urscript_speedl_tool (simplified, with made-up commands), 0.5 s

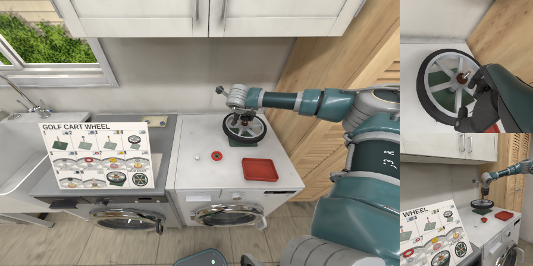R 192 434 509, -4 100 7, 76 -2 65, 23, tips 17 20 106, 17 73 107, 6 44 75, -10 40 67, -21 39 60. Base. Camera 1452, 0 71 71, 100 0 0

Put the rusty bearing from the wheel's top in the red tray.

speedl(in_tool([0.012, 0.124, -0.035, 0.01, 0.07, 0.00]), a=5)
rq_move(194)
set_thumb([0.000, 0.000, 0.000])
set_index([0.000, 0.000, 0.000])
set_middle([0.000, 0.000, 0.000])
set_ring([0.000, 0.000, 0.000])
set_little([0.000, 0.000, 0.000])
set_base([0.000, 0.000, 0.000])
